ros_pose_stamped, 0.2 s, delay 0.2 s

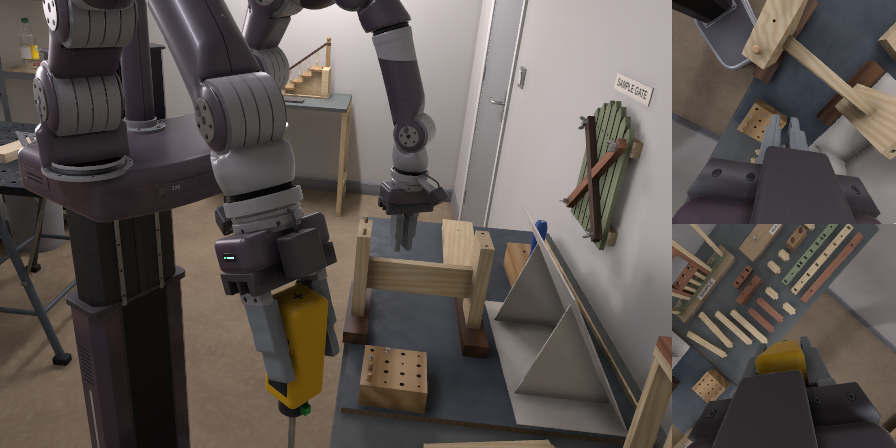R 588 -319 1248, 39 -6 -92, -15 -99 0, 46. L 388 252 1089, -1 0 -100, 59 81 0, 14. Base. Camera 848 -664 1572, -51 76 -41, 81 58 6
right_pose: {position: {x: 0.5883, y: -0.3192, z: 1.2476}, orientation: {x: 0.977, y: -0.074, z: 0.200, w: 0.014}}
right_gripper: {position: 0.0460}
left_pose: {position: {x: 0.3885, y: 0.2524, z: 1.0885}, orientation: {x: -0.310, y: -0.951, z: 0.000, w: 0.005}}
left_gripper: {position: 0.0136}
base: {forward: 0.0000, left: 0.0000, turn_left: 0.000}

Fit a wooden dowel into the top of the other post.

right_pose: {position: {x: 0.5867, y: -0.3195, z: 1.2488}, orientation: {x: 0.977, y: -0.074, z: 0.199, w: 0.014}}
right_gripper: {position: 0.0363}
left_pose: {position: {x: 0.4380, y: 0.1619, z: 1.0331}, orientation: {x: -0.423, y: -0.906, z: 0.002, w: -0.001}}
left_gripper: {position: 0.0176}
base: {forward: -0.0001, left: 0.0002, turn_left: 0.000}
